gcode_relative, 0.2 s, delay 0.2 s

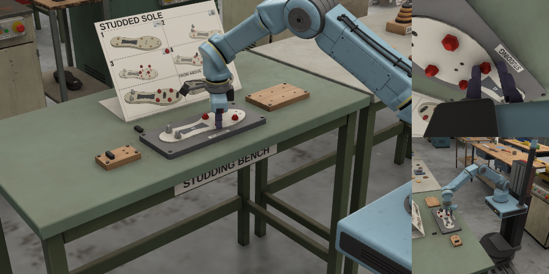R 666 146 917, 0 0 -100, -82 58 0, 26. Base. Camera -480 1065 1608, 71 -54 -45, -62 -79 -3

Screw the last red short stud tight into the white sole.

G91 G1 X3.8 Y-2.2 Z1.1 A0.0 B0.0 C0.0 S25.8
